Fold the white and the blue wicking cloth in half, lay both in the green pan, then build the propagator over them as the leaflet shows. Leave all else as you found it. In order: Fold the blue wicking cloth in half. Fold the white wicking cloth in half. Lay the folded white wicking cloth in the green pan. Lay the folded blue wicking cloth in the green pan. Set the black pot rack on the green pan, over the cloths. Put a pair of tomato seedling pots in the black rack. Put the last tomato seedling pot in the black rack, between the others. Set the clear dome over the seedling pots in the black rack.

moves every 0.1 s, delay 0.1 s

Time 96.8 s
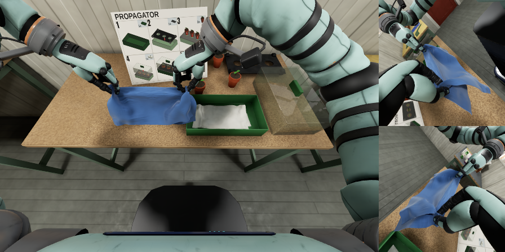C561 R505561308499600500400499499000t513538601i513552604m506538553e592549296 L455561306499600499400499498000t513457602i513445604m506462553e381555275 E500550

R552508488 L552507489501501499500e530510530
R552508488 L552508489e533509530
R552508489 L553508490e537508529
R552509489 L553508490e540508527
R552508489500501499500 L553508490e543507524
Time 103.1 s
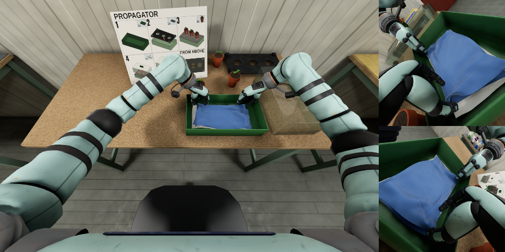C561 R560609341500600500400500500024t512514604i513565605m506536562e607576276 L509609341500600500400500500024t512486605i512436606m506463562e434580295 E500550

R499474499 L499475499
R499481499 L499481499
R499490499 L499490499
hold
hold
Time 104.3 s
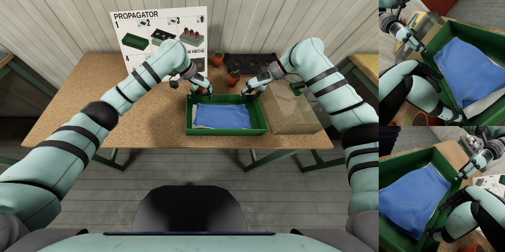C561 R560601341500600500400500500024t512514604i513565605m506536562e609572278 L509602341500600500400500500071t512506604i517415605m503429605e433576297 E500550

Lm500482500
Lm500492500
Lm500495500
hold
Rt500498501i500503501m499500502
Rt500492501i501510501m499503515
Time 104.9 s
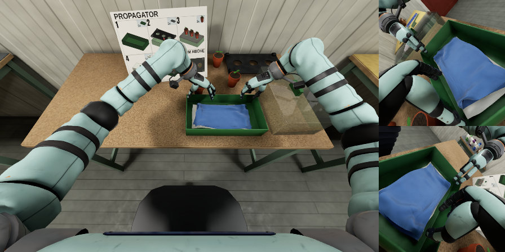C561 R560601341500600500400500500026t512513605i513566606m505536563e609572278 L509602341500600500400500500080t512511603i518411604m503410606e433576297 E500550

Rt500483500i503518500m498514532
Rt500479499i505519499m498541539
Rt500483498m499550528
Ri503508498m500540512
Ri501503499
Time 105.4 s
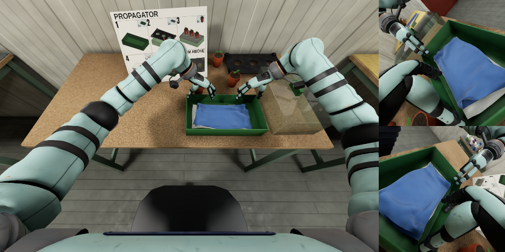C561 R560601341500600500400500500080t512491604i518587605m503582606e609572278 L509602341500600500400500500080t512511603i518411604m503410606e433576297 E500550

Rm500508499
hold
Rt500502501i499500500m500499500 Lt500497501i500502501
R499490499500503500500t500505501i500499500m500499500 L499490499500497500500t500495502i500504501m500501500
R499478499500508500500t501510502i500497501m500497500e502494501 L499478499500493500500t500491503i500505502m500502500
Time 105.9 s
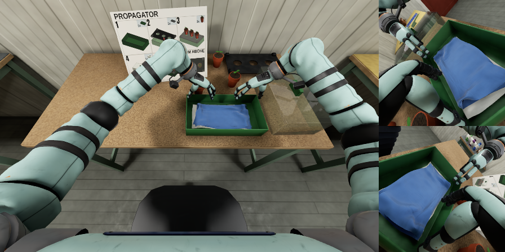C561 R560600341500600500400500502080t512492604i517587605m503588605e609571277 L509600341499600500400499498080t512509604i518413605m503411606e433575297 E500550

R499465499500512500500t501502501i500498500m500497500 L499465498501488500500t500497501i500501501m500503500
R499455498500515500500t500499500m500497500 L499455498501484499500t500498501i500499500m500501500
R498452500500517500500 L498452500500482499500t500495501i500503501m500502500e496476508
R497454502500518500500 L496454502500482500500t501489502i500507501m500503500e498474507
R493460508500518500500 L493461507500482500500t501487502i500508502m500504501
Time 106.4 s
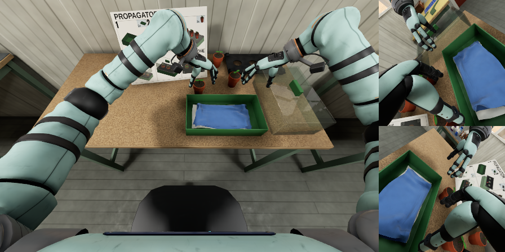C561 R559576343500600500406500534076t512494605i517581607m503585605e613560277 L508576342500600501406500466068t513498606i518420607m503415605e429563301 E500550

R488469514500518500500 L488469514500482500500t500504499i500496499m501500500
R481479522500518500500 L482479522500482500500t500510498i500494499m500500499
R475487529501517500500 L477487529500482500500m500500499
R471493534501517500500 L475493533500482499500i500498499
R470497536501518500500 L473497535500482500500
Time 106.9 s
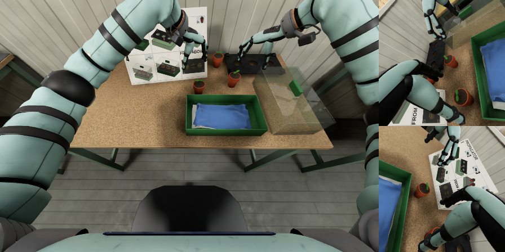C561 R549568356500600499421500561076t512494605i517581607m503585605e605553287 L499568356500600500421500438077t513505605i518416606m503415605e426554302 E500550

R469498537501518500500 L472498536501482500500
R468498537501518500500 L472499536501482500500
R468499537501518500500 L472499536501482500500
R469499537502517500500 L472499535501482500500
R473500532502515499500 L476499530501484501500
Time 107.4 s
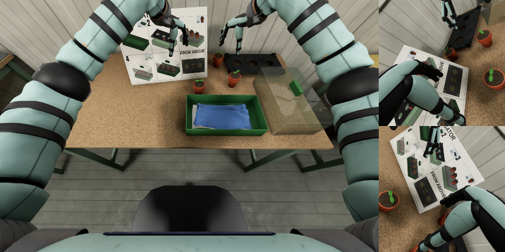C561 R532568377499600499446500584076t512494605i517581607m503585605e583548300 L484568376500600499447500415078t513506605i518415605m503415605e427549303 E500550

R479500524501512499500 L482499523501488501500
R488499513501507499500 L489498513501493500500
R495499504 L496498504
R499499499501501500500
hold
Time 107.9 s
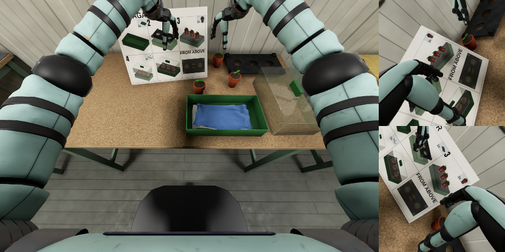C561 R526568384500600500457500590076t512494605i517581607m503585605e573545303 L479568383500600500458500409078t513506605i518415605m503415605e430547303 E500550

hold
hold
hold
R500499498 L500499498
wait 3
B501497500
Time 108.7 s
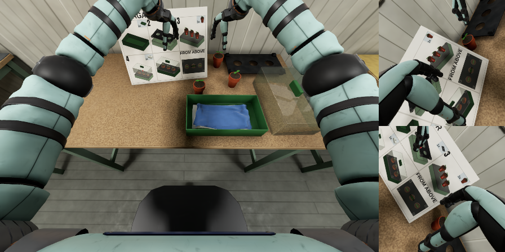C561 R526568384500600500457500590076t512494605i517581607m503585605e573545303 L479568383500600500458500409078t513506605i518415605m503415605e430547303 E500550

B503490500
B506480500
B508470500
B511461500
B514454500
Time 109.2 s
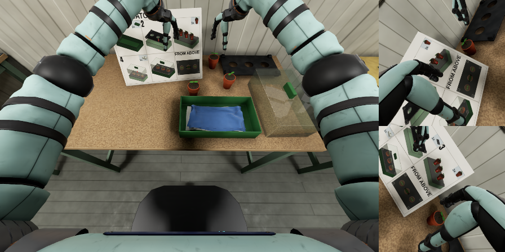C561 R527568385500600500457500590076t512494605i517581607m503585605e575545303 L479568384500600500457500409078t513506605i518415605m503415605e432547304 E500550

B515448500
B516443500
B518439500
B518437500
B518436500
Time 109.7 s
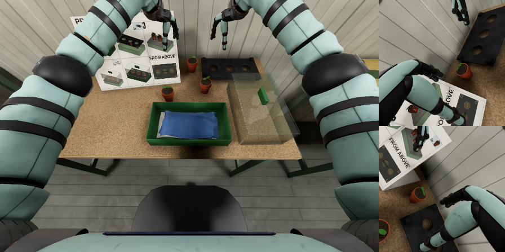C561 R526568384500600500457500590076t512494605i517581607m503585605e570545302 L479568383500600500457500409078t513506605i518415605m503415605e426547302 E500550

B518438500
R500498498 B518441500
B516444500
B514451500
B512458499
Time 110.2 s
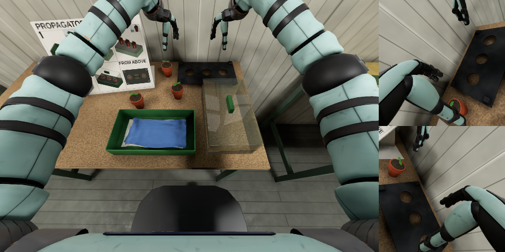C561 R526568384500600500457500590076t512494605i517581607m503585605e572545303 L478568383500600500458500409078t513506605i518415605m503415605e428547303 E500550

B510466499
B507475500
B504486500
B502495500
hold
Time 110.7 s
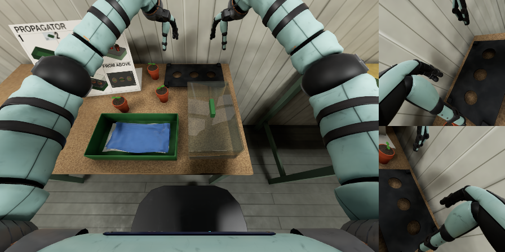C561 R525568384500600500457500590076t512494605i517581607m503585605e572545303 L478568383500600500458500409078t513506605i518415605m503415605e428547303 E500550

hold
hold
hold
R503513498500505500500 L503512498500495500500
R502527497500510500500 L502527498500489500500
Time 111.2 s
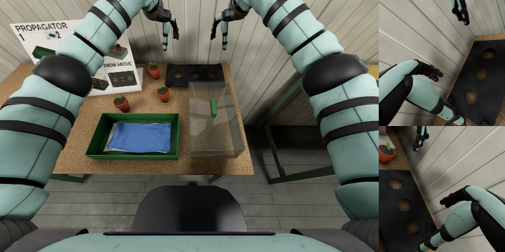C561 R526573384500600500461500592076t512494605i517581607m503585605e574547303 L479572383500600500463500407078t513506605i518415605m503415605e429548303 E500550

R503539497500514500500 L502539498500485500500
R504546497500517500500 L503546498500483500500
R505549496500519500500 L505549497500482500500
R504548496500518500500 L505548497500482500500
R503545497501514500500 L503544497500486501500
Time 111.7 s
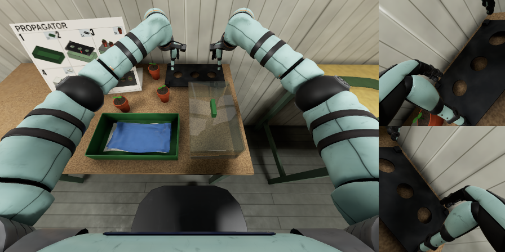C561 R528596383500600500490500600076t512494605i517581607m503585605e576559301 L481596383500600499492499400078t513506605i518415605m503415605e432561302 E500550

R502539497501509500500 L502539498501491501500
R501531498500505500500 L501532498501495500500
R500524498 L500524498
R500512498 L499512498
L499502498500500500500
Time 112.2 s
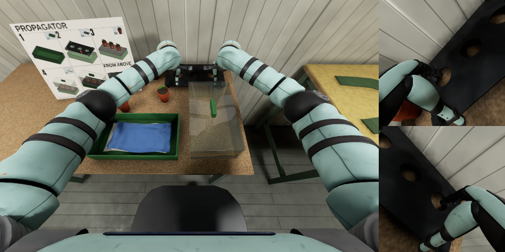C561 R529612383500600500499500600076t512494605i517581607m503585605e574567299 L482612383500600500501500400078t513506605i518415605m503415605e435568300 E500550

hold
hold
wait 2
R498504501 L499504501
R497510502 L498509502
R499512501 L499511501
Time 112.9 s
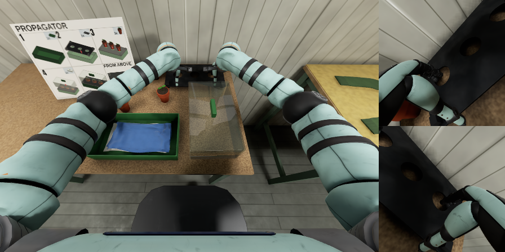C561 R528614384500600500499500600076t512494605i517581607m503585605e572568299 L481614383500600500501500400078t513506605i518415605m503415605e436569300 E500550

R500511500 L499511499
R500506498 L499506498
hold
R500498498
Rt500503500m500497500 Lt500498500i500503500m500503500
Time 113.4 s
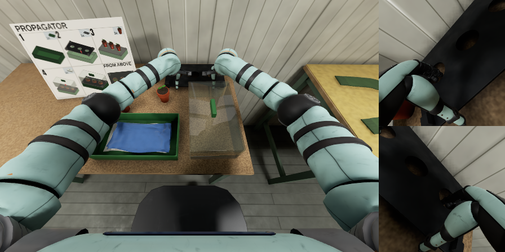C561 R528619384500600500499500600076t512494605i517581607m503585605e572570299 L481618384500600500501500400078t513506605i518415605m503415605e437570300 E500550

Rt500508500i500498499m500491500 Lt500492500i500509500m500506500
Rt500510500i500494499m500495500 Lt500490500i500505500
Rt500504499m500495500 Lt500497500i500504500m500505501
Rt500499500i501502499m500499500 Lt500503500i500504500m500505500
Rt500505501i500505500m500498500 Lt500497500m500502500
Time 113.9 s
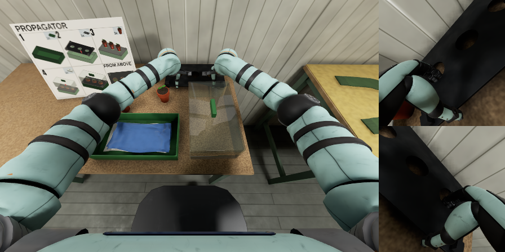C561 R528619384500600500499500600066t512500604i518579606m503578605e572570299 L481618384500600500501500400065t513501605i518423605m503423605e437570299 E500550

Rt501513501i500501501m500496500 Lt500488501i500507501m500503500
Rt501520500i500492501m500492500 Lt500481500i500510500m500504500
Lt500484500
Rt501515499m500490499 Li499512500m500506500
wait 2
Lt501485500
hold
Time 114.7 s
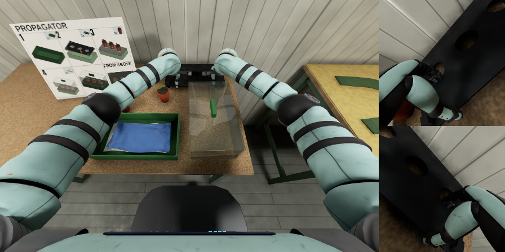C561 R528618384500600500499500600061t513504605i518578607m504577605e572570299 L481618384500600500501500400061t513498605i517425605m503424605e437570299 E500550

hold
hold
R500497498
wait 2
R500487499 L500487497
R500475498 L500475498
R499466497500502500500e502484504 L499466499500501500500e497484505
R500460496500503500500e502481505 L499460500500502499500e497480506
R500456496500503500500e501480505 L499456500500503500500
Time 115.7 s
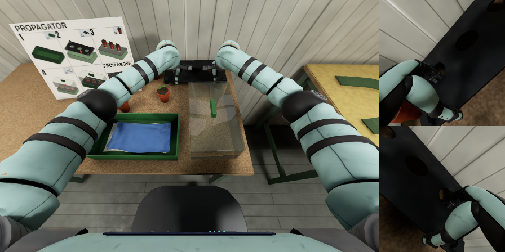C561 R529605383500600500501500600061t513503605i518578607m504577605e574563300 L481605384500600500499500400061t513498605i517425606m503424606e434564301 E500550

R499454496500504500500 L499454501500504500500
R499454495500504500500 L500455502501504500500
R500455495500504500500 L500455501501503500500
R500455493500504500500 L500455499500503500500
R499456489501504500500 L500456495500504500500t499484500i500511500
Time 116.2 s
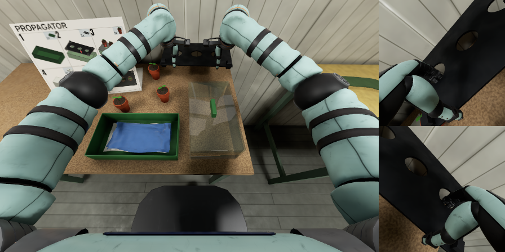C561 R529581381500600500508500600061t513503605i518578607m504577605e575552302 L481581385500600500492500400061t513498605i517425606m503424606e435552303 E500550

R499462480501504500500 L500462486500505500500
R499469470500505500500 L500469477500504500500
R499480462500505499500 L500480469500504500500
R499490457500504499500e519493494 L500490463500504500500
R499496455499504500500 L500495461500504500500e475506495
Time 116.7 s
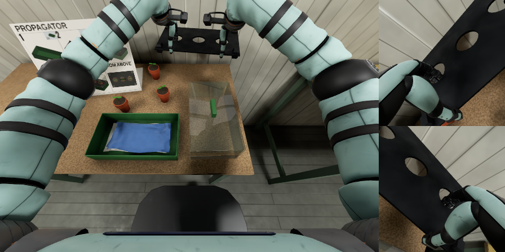C561 R528568365500600501516499599061t513503605i518578607m504577605e584546300 L482568373500600500484500401061t512498605i518425606m503424606e426550302 E500550

R499498455499504500500 L500498461500504500500e477504494
R499499455499504500500 L500499460499504500500
R500499455499503500500 L501499460499503500500
R500499455499503500500 L501499460499503500500
R499499456499504500500 L501500461499504500500
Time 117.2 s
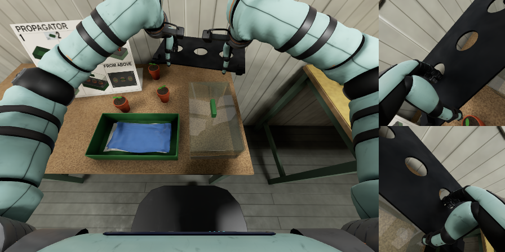C561 R528568343500600501522499598061t513503605i518578607m504577605e593539296 L482567354500600501478501402061t512498605i518425606m503424606e414551299 E500550

R499499463499504500500 L500500467499503500500
R499499471 L500499475499502500500
R499499483 L500499485
R500499494499501500500
hold
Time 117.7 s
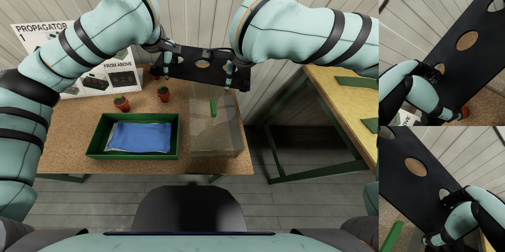C561 R528568329500600501526499597061t513503605i518578607m504577605e596532294 L482568341500600500474500403061t512498605i518425606m503424606e409550298 E500550

hold
hold
Lt501484500
B498502504
B491508516
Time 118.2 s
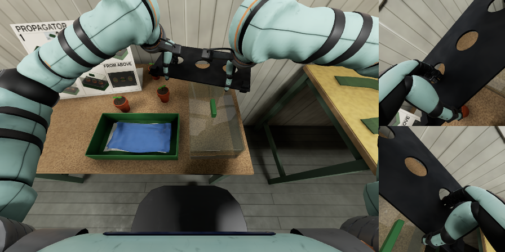C561 R528568329500600500526500596061t513503605i518578607m504577605e595532293 L482568341499600500474500403061t513498605i518425606m503424606e409550297 E500550

B482515533
B473522548
B467527558
B464530563
B464530564
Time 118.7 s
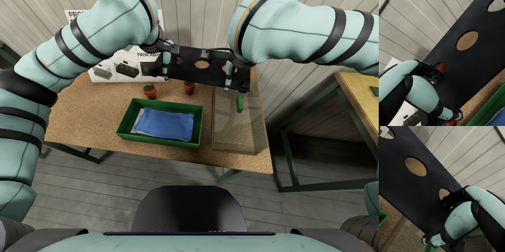C561 R528568328500600500526500597061t513503605i518578607m504577605e596531293 L482568340500600500474500403061t513498605i518425606m503424606e409550297 E500550

B467527559
B473521548
Rt500516500i499495501 B482515533
B491508517
hold
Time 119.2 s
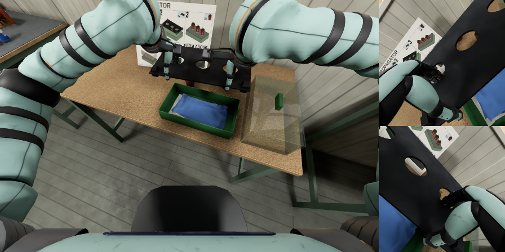C560 R529568329500600500526500596061t512503605i518578607m504577605e597533295 L483568342500600500474500403061t513498605i518425606m503424606e411551300 E500550

hold
hold
hold
hold
hold
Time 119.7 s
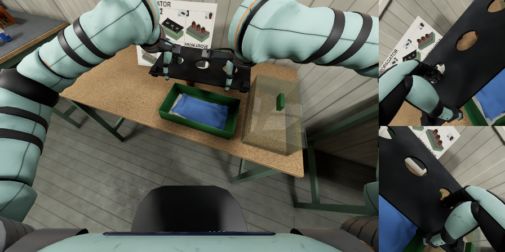C561 R528568329500600500526500596061t512504605i517578607m504577605e596532294 L482568341500600500474500403061t513498605i518425606m503424606e410550298 E500550

hold
hold
R500509493500501500500 L501509495500501500500
R500520486500502500500 L501520489500502500500
R500528482501503500500 L501528486501503500500
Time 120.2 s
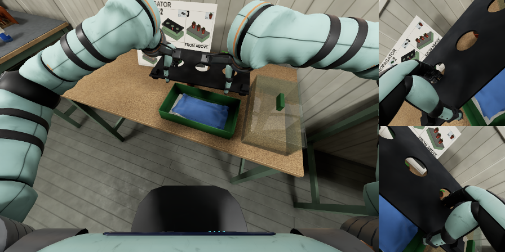C561 R528573326500600500528500596061t512504605i517578607m503577605e596533293 L482573339499600500473500404061t513498605i518425606m503424606e408553297 E500550

R499532480501504500500 L501532485501504500500
R499534479500504500500e497519504 L501534485500504500500
R500534481500503500500 L501534487499503499500
R500531486500502499500 L501532490500502499500
R500528491 L501529493
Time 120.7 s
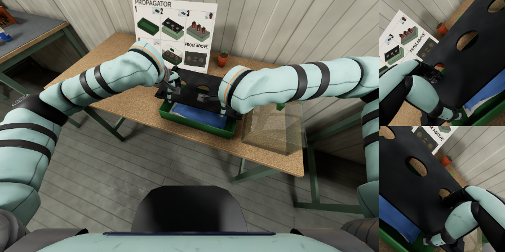C561 R528593316500600500533500594061t512504605i517578607m503577605e594542295 L483594332500600500467500406061t513498605i518425606m503424606e405567292 E500550

R500525494500501500500 L500525495500501500500
R500520497 L500519497e501518493
R500510499 L500510498
R500502499
hold
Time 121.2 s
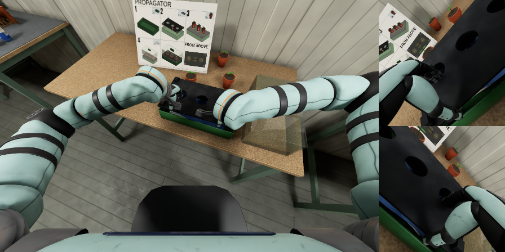C561 R528601315500600500534500594061t512504605i517578607m503577605e594549295 L483601331500600500466500406061t513498605i518425606m503424606e405574289 E500550

hold
R499498497500501500500 L499499498
R499499495 L499500497500501500500
R499499496
R499500498 L499499499
R500504499 L500503499501500500500
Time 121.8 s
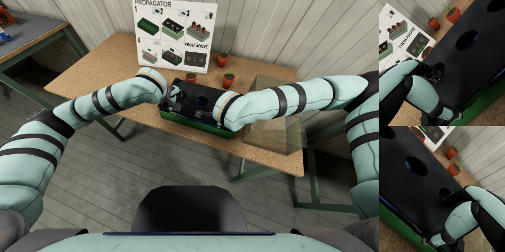C561 R528602314500600500535500594061t512504605i517578607m503577605e593549296 L483602331500600500465500406061t513498605i518425606m503424606e405574289 E500550

R500509499 L500508499
R500510499e500515498 L500510499
R500509499 L500509499
R500505498 L500505498
hold
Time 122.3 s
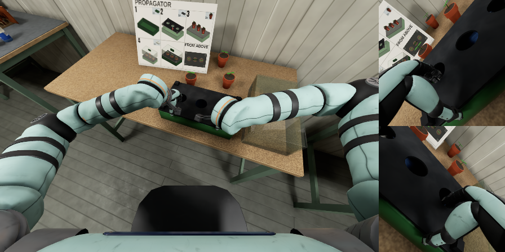C561 R528607314500600500535500594061t512504605i517578607m503577605e593554295 L483607331500600500465500406061t513498605i518425606m503424606e405578287 E500550

L500499499
hold
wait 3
R500499500
hold
hold
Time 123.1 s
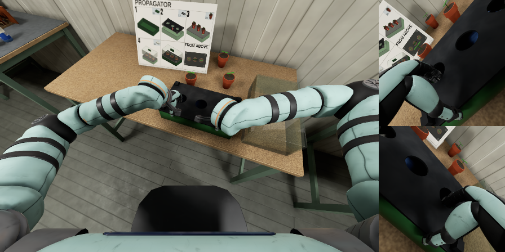C561 R528607315500600500535500594062t512503605i517578607m503578605e593555295 L483607331500600500465500406061t513498605i518424605m503424605e405578287 E500550

R500499499t501512500i500497500m500493500 L500499499t499488500i500508500m500503499
Rt500504500i500499500m500498500 Lt500496500i500503500m500501500
Rt500499500i500501500m500501500 Lt500501500i500499500m500499500
Rt500499500i500501500m500501500 Lt500501500i500499500m500499500
Rt500498500i500502500m500502500 Lt500502500i500498500m500498500
Rt500498500i500502500m500502500 Lt500502500i500498500m500497500
Rt500496500i500502500m500504500 Lt500505500i500493500m500493500
Rt500495500i500502499m500505500
Rt500495500i500503499
hold
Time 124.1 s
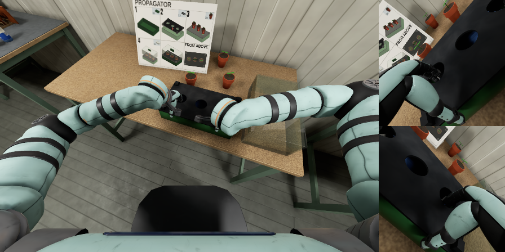C561 R528607315500600500535500594073t512497605i517581607m503583605e593555295 L483607331500600500465500406076t513505605i518416605m503416605e405578287 E500550

R500497499i500504499 L500497499
R500487499t501500500i500504499 L500487499
R500477498 L500477499
R500473498t501500500i500501500 L500473499
R499475499t500499500 L500476499
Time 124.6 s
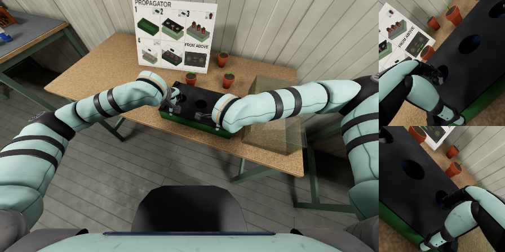C561 R528601315500600500535500594077t513495605i517585606m503585605e594548296 L483601331500600500465500406077t513506605i518416605m503416605e405573290 E500550

R499485499 L500485499
R500494499
hold
hold
hold
